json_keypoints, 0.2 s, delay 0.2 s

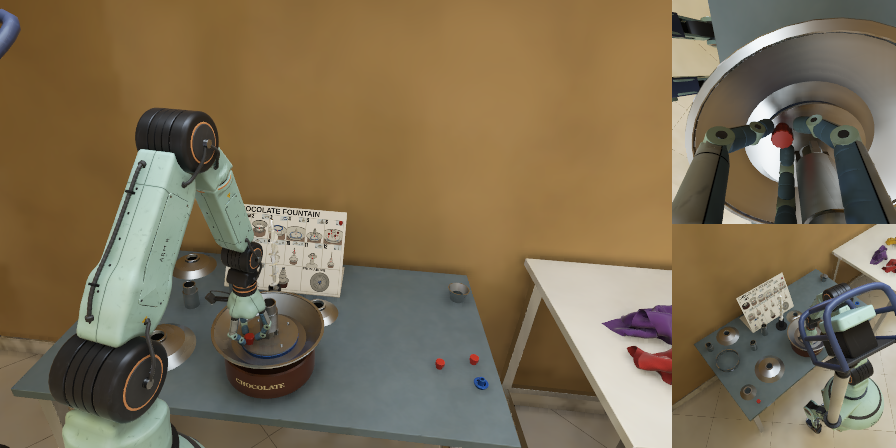R 356 -85 142, 1 0 -100, 87 -49 1, 28, tips 0 -22 146, 20 9 146, -17 15 146. Base. Camera -441 -356 913, 88 6 -47, 9 -100 4
{"arm": {"points": [354.8, -85.2, 261.7, 334.6, -73.5, 141.6, 376.5, -97.0, 141.8], "thumb": [0.0, -21.6, 146.3], "index": [20.5, 8.6, 146.4], "middle": [-17.1, 14.5, 146.4]}, "base": [0.0, 0.0, 0.000]}

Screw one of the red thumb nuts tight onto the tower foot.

{"arm": {"points": [354.7, -85.4, 261.7, 335.8, -76.3, 141.6, 374.9, -94.4, 141.8], "thumb": [0.0, -18.1, 146.3], "index": [15.4, 8.6, 146.3], "middle": [-15.2, 8.7, 146.2]}, "base": [-0.2, -0.1, 0.000]}
